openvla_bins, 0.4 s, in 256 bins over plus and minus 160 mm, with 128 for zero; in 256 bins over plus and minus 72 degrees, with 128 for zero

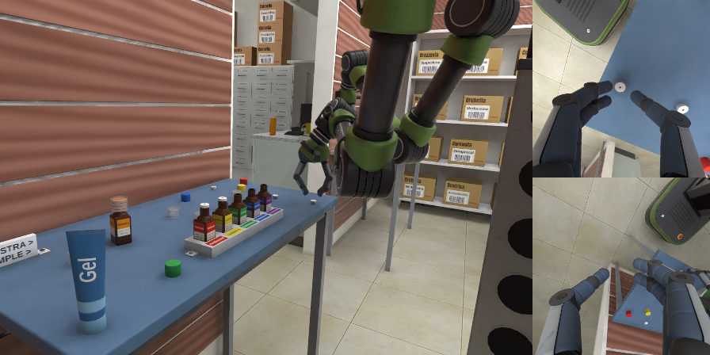R 287 -175 1275, -4 99 14, 4 15 -99, 33, tips 0 -25 146, 12 24 146, -12 24 146. L 140 38 1056, 0 98 21, -99 -2 11, 25, tips 0 22 145, 12 -20 147, -12 -21 146. Base. Camera 1091, 4 -98 -22

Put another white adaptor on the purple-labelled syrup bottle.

128 128 128 128 128 128 67 128 128 128 128 128 128 128 128 128 128 129 128 128 128 128 51 128 128 128 128 128 128 128 128 128 128 128 128
